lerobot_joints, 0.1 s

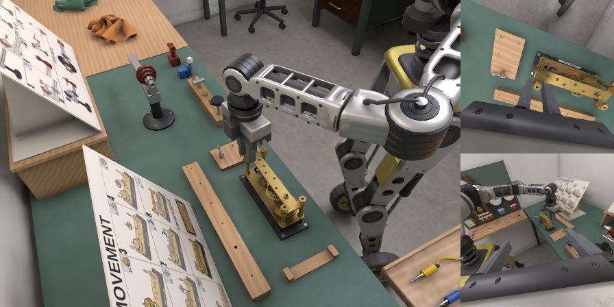R joints 46 44 -19 105 -60 83 -44, 411 -125 1195, -6 93 -35, 100 7 1, 110. L joints 70 50 -76 90 -103 89 -111, 484 271 947, 0 0 -100, -51 86 0, 20. Torso joints 476. Base. Camera 505 816 1536, 2 -68 -73, -100 4 -6
{"right_j1.pos": 46.2, "right_j2.pos": 43.9, "right_j3.pos": -18.9, "right_j4.pos": 105.1, "right_j5.pos": -60.3, "right_j6.pos": 83.3, "right_j7.pos": -43.8, "right_grip.pos": 100, "left_j1.pos": 70.3, "left_j2.pos": 49.5, "left_j3.pos": -75.6, "left_j4.pos": 89.8, "left_j5.pos": -102.5, "left_j6.pos": 89.1, "left_j7.pos": -110.7, "left_grip.pos": 18, "t1.pos": 476.3, "forward.pos": 0.0, "left.pos": 0.0, "turn_left.pos": 0.0}

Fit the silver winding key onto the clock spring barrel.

{"right_j1.pos": 46.2, "right_j2.pos": 43.9, "right_j3.pos": -18.9, "right_j4.pos": 105.1, "right_j5.pos": -60.3, "right_j6.pos": 83.3, "right_j7.pos": -43.8, "right_grip.pos": 100, "left_j1.pos": 71.4, "left_j2.pos": 49.6, "left_j3.pos": -75.0, "left_j4.pos": 90.1, "left_j5.pos": -101.8, "left_j6.pos": 90.6, "left_j7.pos": -109.7, "left_grip.pos": 18, "t1.pos": 476.3, "forward.pos": -0.2, "left.pos": 0.0, "turn_left.pos": 0.0}
